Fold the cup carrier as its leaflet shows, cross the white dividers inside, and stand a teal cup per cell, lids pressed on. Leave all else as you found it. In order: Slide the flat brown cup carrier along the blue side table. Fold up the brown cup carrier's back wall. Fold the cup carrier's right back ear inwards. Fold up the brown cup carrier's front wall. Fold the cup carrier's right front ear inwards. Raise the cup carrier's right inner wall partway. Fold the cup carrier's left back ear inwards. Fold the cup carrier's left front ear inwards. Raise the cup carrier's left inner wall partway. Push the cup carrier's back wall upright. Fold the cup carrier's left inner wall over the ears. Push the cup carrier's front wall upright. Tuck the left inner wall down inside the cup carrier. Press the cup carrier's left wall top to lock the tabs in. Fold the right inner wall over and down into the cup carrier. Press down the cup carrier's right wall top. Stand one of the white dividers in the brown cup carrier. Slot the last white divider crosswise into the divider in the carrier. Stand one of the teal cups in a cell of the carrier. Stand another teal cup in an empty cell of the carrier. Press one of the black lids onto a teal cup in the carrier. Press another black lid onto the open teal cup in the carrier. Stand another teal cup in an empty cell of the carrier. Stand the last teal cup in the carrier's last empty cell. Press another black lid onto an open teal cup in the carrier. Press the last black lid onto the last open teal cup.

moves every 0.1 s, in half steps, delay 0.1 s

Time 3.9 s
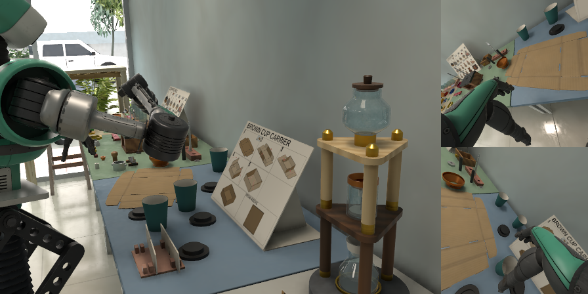C514 R451577596501600501572499569096t515488623i521606624m504606625r487607622l472604602e465552502 L365597639500600501428501430096t515512623i521394624m504394625r487393622l472396602e280586585

hold
B500502499
B499506497
B497512493
B496518490
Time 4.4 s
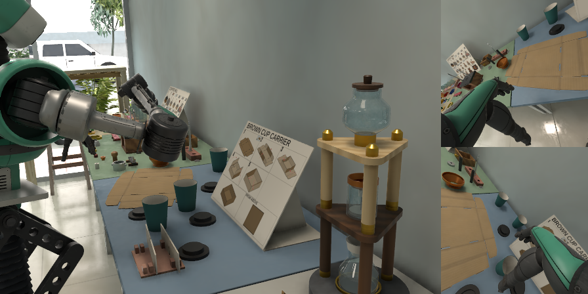C514 R450577596500600501573499568096t515488623i521606624m504606625r487607622l472604602e462552502 L364597640500600501428500431096t515512623i521394624m504394625r487393622l472396602e279586587

B496523487
B495529484
B494534480
B493538478
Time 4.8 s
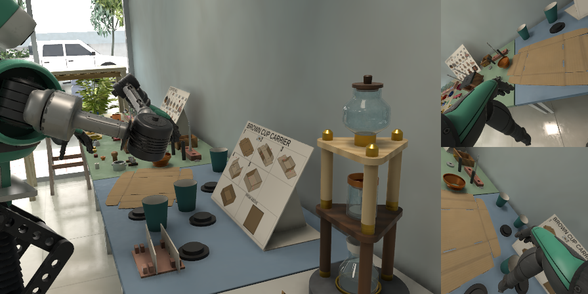C514 R444577599501600501576499565096t515488623i521606624m504606625r487607622l472604602e451552504 L360597646500600501424500435096t515512623i521394624m504394625r487393622l472396602e272586598

B492542476
B491546474
B491548472
B491550471
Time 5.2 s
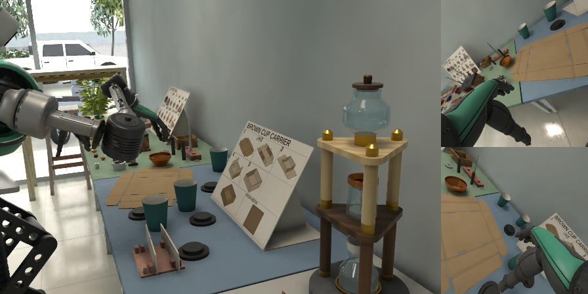C514 R433577603501600501581499559096t515488623i521606624m504606625r487607622l472604602e433552508 L353597657500600501419501441096t515512623i521394624m504394625r487393622l472396602e262586616

B491552471
B491554470
B491554469
B491553470
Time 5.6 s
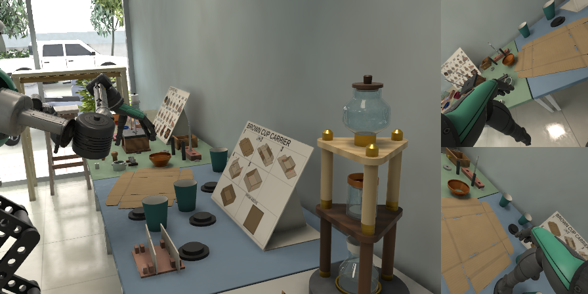C514 R420577611501600500587499550096t515488623i521606624m504606625r487607622l472604602e413552515 L346597673500600501414501449096t515512623i521394624m504394625r487393622l472396602e253586638

B491551471
B491550472
B492547473
B492544475
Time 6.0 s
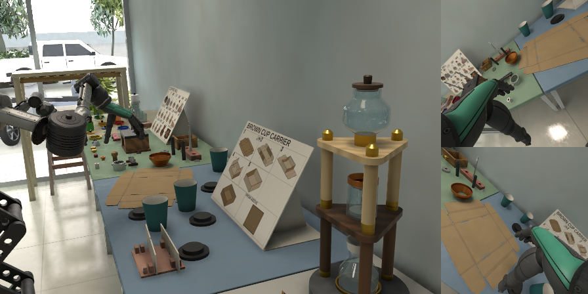C514 R411577617501600500590499543096t515488623i521606624m504606625r487607622l472604602e395552523 L342597684500600501410501456096t515512623i521394624m504394625r487393622l472396602e245586659

B492541477
R502500498 B493537479
B494532481
B495526485
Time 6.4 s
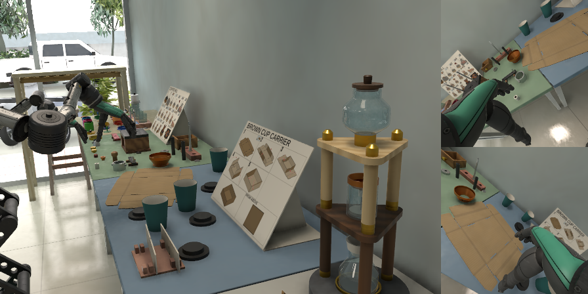C514 R404577623501600500593499537096t515488623i521606624m504606625r487607622l472604602e381552530 L339597695500600500408501462096t515512623i521394624m504394625r487393622l472396602e241586676

B496521488
B497515491
B498510494
hold
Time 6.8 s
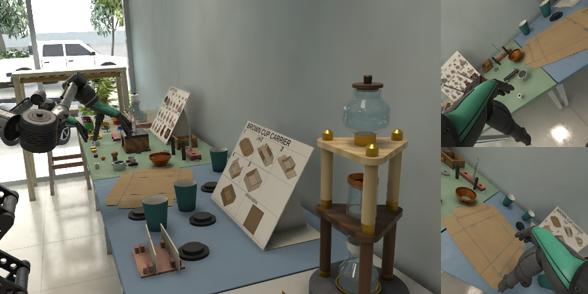C514 R401577626501600500594499535096t515488623i521606624m504606625r487607622l472604602e376552533 L338597699500600500406501465096t515512623i521394624m504394625r487393622l472396602e240586683

hold
hold
hold
hold
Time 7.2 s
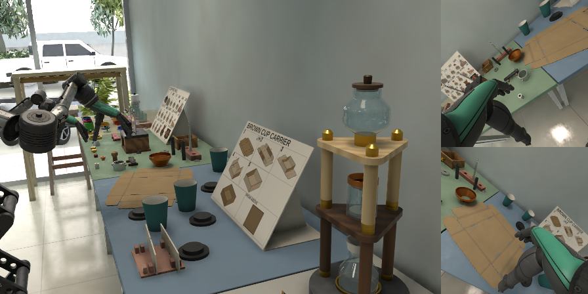C514 R401577625501600500594499535096t515488623i521606624m504606625r487607622l472604602e376552534 L339597699500600501406500465096t515512623i521394624m504394625r487393622l472396602e240586683

hold
Lt518512494i501491496m500485496r498484493l497494496
Lt517517492i502492497m500483495
Lt515515492i502492496m500485495r498484493l497495496
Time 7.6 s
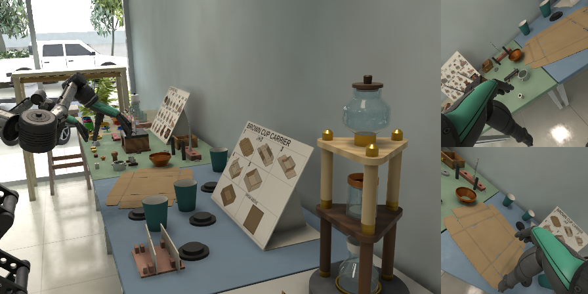C514 R401577625501600500594499535096t515488623i521606624m504606625r487607622l472604602e376552534 L339597699500600501406501465096t528521619i522389622m504382623r486381617l470392600e240586683

Lt511508494i501493496m500490497r499491496l498495496
Lt512503496i501490494
Lt511501498i501488493m500495499
Lt508501499m500495499l498495496
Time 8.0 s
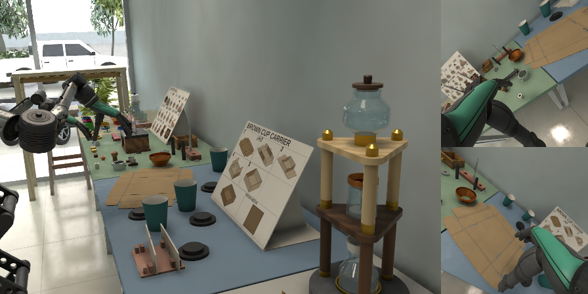C514 R401577625501600500594499535096t515488623i521606624m504606625r487607622l472604602e376552534 L339597699500600501406501465096t542528614i523378616m504372619r485372613l469390599e240586683

Li500495497
Ll498495496
hold
hold
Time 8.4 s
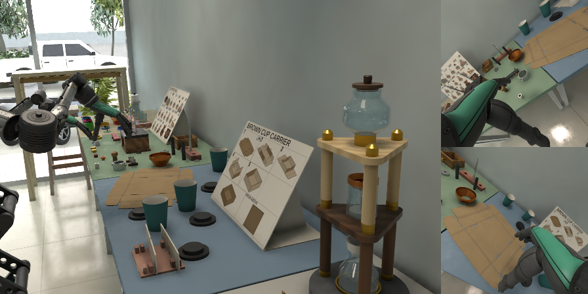C514 R401577625501600500594499535096t515488623i521606624m504606625r487607622l472604602e376552534 L339597699500600501406501465096t546527614i524373613m504368619r485372613l467386595e240586683

Rt518488495i501509496m500515496r498516493l497506496
Rt517483492i502508497m500517495
Rt517485492i502508497m500515495r498516493l497505496
Rt517492493i501507497m500510497r499509496l498505496
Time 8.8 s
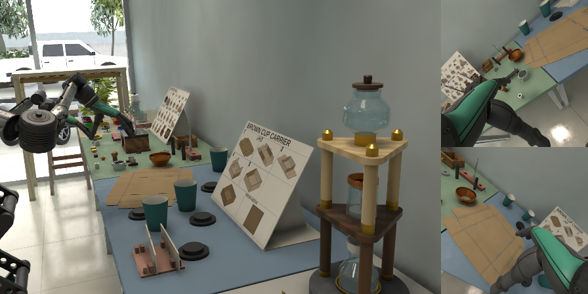C514 R401577625501600500594499535096t532474617i523613621m504622621r486622615l469608600e376552534 L339597699500600501406501465096t546527613i524373613m504368619r485372613l467385594e240586683

Rt515497496i500508496
Ri500507496m500505499
Ri501508495m500505499l498505496
Ri501507496
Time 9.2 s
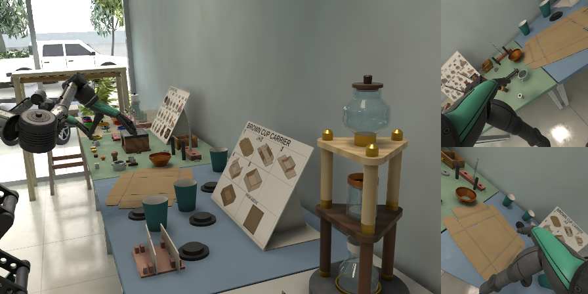C514 R401577625501600500594499535096t547475614i523619618m504630619r485628613l469610598e376552534 L339597699500600501406501465096t546528613i524373613m504368619r485372613l467385594e240586683

Rl498505496
Ri500505497
hold
hold
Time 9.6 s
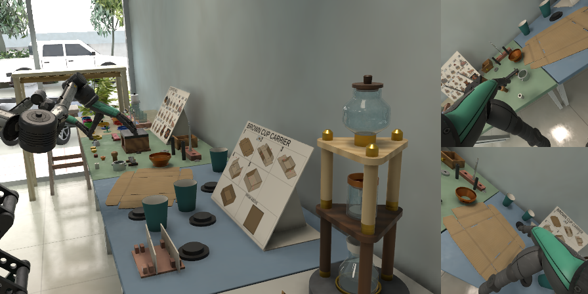C514 R401577625501600500594499535096t547474614i524626614m504632619r485628613l467615595e376552534 L339597699500600501406501465096t546528613i524373613m504368619r485372613l467385594e240586683

R506528495500498500500 L553512481500516502500
R511558493498496502500 L605522463500534502500
R515572493498496504500 L627526459500540502500
R515570493500496502500 L627528457498540502500e619508528
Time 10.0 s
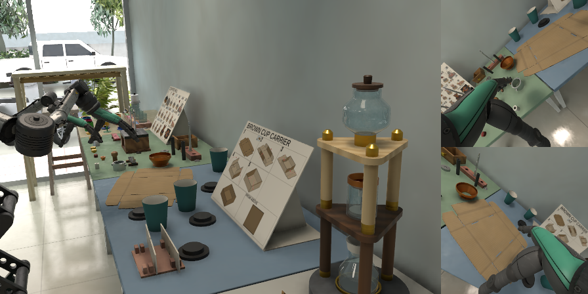C514 R403587624499600499593501537096t547473614i523626614m504632619r485628613l467615594e374556531 L356601693498600501401499484096t546528613i524373613m504368619r485372613l467385594e256587692

R513568491500496502500 L625526457498542502500e621506509
R511568491500496502500 L625524455500542500500e622500499
R513566491500496502500 L625524455500540500500
R513568491498494502500 L627528455500540500500
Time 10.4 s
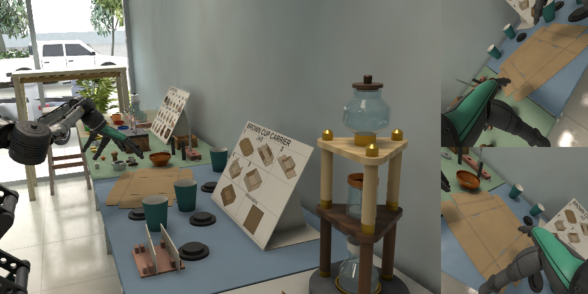C514 R406602622498600499592503540096t547473613i523626614m504632619r485628613l467615594e371560528 L383607684495600501401495514096t546528613i524373613m504368619r485372613l467385594e283587693

R513568491498494502500 L627528457500540500500
R513568491500496502500e492512495 L615534458500538500500
R511568491500496502500 L578554471498526498500
R511562493500496502500 L539570485500512496500
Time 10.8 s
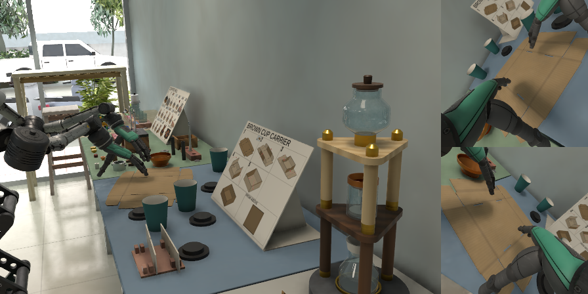C514 R409617620496600498590505543096t547473613i523626614m504632619r485628613l467615594e369563527 L406616676494600502408494539096t546528613i524373613m504368619r485372613l467385594e305581686

R504538498 L511550493500504496500
R500510500
L500502500
L500500500500500500500
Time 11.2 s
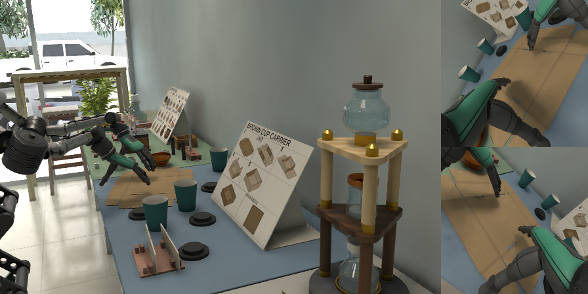C514 R409622620495600498590505544096t547472613i523626614m504632619r485628613l467615594e368565527 L408622675496600502409495540096t546528613i524373613m504368619r485372613l467385594e306582685

hold
R500502500 L500502500
R500514500 L500514502
R502526500 L503526506
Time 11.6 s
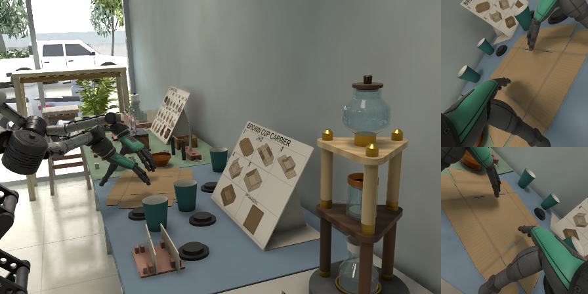C514 R409624620495600498590505544096t547472613i523626614m504632619r485628613l467615594e367565527 L408624675495600502409495540096t546528613i524373613m504368619r485372613l467385594e306582684

R502530500 L503530506500498500500
R500526500 L502526502
R500524502 L500526500
R500522500 L500522500
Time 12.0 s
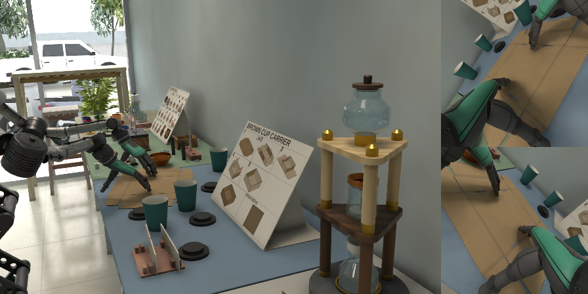C514 R410630620495600498590505544096t547472613i523626614m504632619r485628613l467615594e366567528 L408630676495600502408495540096t546528613i524373613m504368619r485372613l467385594e306583683

R498514500 L498512500
Rm501498500 Lm500502500
Rm502496501 Lm501504501
Rm503494502 L502506500m502506502
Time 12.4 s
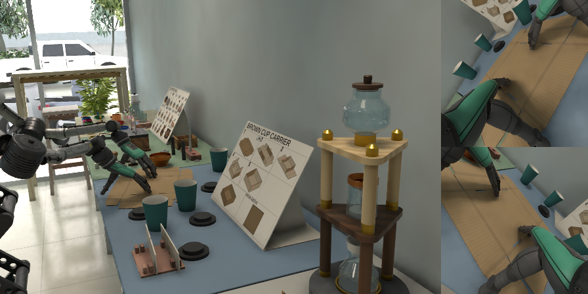C514 R410631620497600498590504544096t547472613i523626614m503633617r485628613l467615594e366568529 L408631676497600502408496540096t546528613i524373613m504367617r485372613l467385594e305583683

Rm504493504 Lm502506503
Rm504492505 L498508500m502507505
R498506496498496504500m503491506 L494510499m502507506
R487506487498488504500m503493506 L467512485500492504500m501506506
R474506476498482504500m502493506 L439510469501482506500
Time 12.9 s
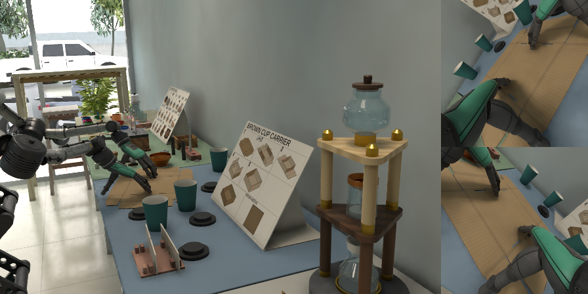C514 R410631620497600499589503545096t547472613i523626614m505632618r485628613l467615594e366568527 L408631676498600501408497539096t546528613i524373613m504367618r485372613l467385594e302585683

R467506471496478504500m501492506 L427508464501480506500m503510506
R467506471496478504500m500490505e497482464 L429508464501482506500m506513507
R469508473499480506500m499492503 L435508468501484506500m509511506
R470508475499482506500m498496501 L437508469501484506500m510510504
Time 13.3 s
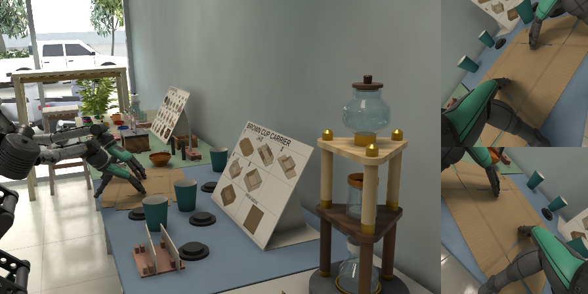C514 R404630614498600498581503558096t547472613i523626614m504632620r485628613l467615594e364564518 L394631669498600501403498524096t546528613i524373613m503366618r485372613l467385594e287592683

R466508477496486504500m499498500 L439508471501486508500m509508503
R464506477496488504500m500497500 L441506471499490508500m506507502
R464506479496488504500m503496501 L441506473499492506500m501508503
R462504481498488504500m506494502 L444506475501492506500m496510504
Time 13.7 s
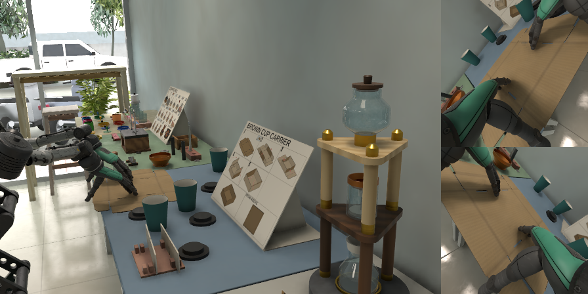C514 R397631609498600497575503566096t547472613i523626614m501633617r485628613l467615594e362563512 L382631663497600500401497514096t546528613i524373613m509366617r485372613l467385594e275594681

R460504481498492504500m508492504 L446506477501494506500m492512506
R458504482498494504500m508491506 L448506478501496506500m490513507
R456504484498494504500m506494505 L448506480m491510506e457502490
R456504484m501494505 L450506484499498506500m496509506
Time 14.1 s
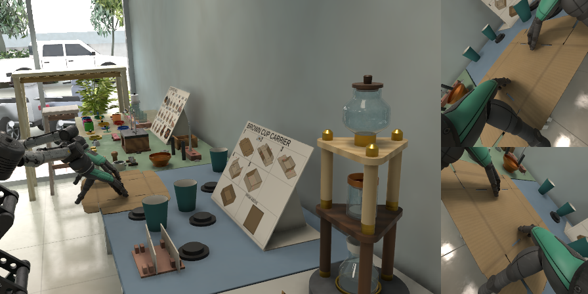C514 R389631606498600498571503570096t547472613i523626614m508632617r485628613l467615594e359561507 L371631658497600501400497509096t546528613i524373613m499368618r485372613l467385594e265595679

R471504488m496494505 L467508491m503508506
R488506495m491492506 Lm511509506
Rm488490506 L496506500501500506500m512511506
Rm489488505 Lm512513506
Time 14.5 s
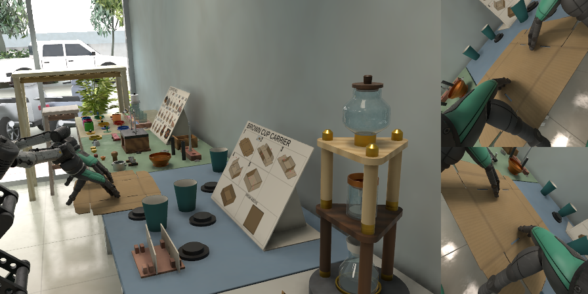C514 R385631605498600498570503571096t547472613i523626614m505633619r485628613l467615594e358561506 L366631657497600500400497508096t546529613i524373613m500367618r485372613l467385594e262595679

Rm489492502 L496508496m511511504
R501508492m493496500 L496512496m510509503
R501506492m499498499 L495514494m505508502
R509506485494498503500m505498499 L494514482499498506500m501507503
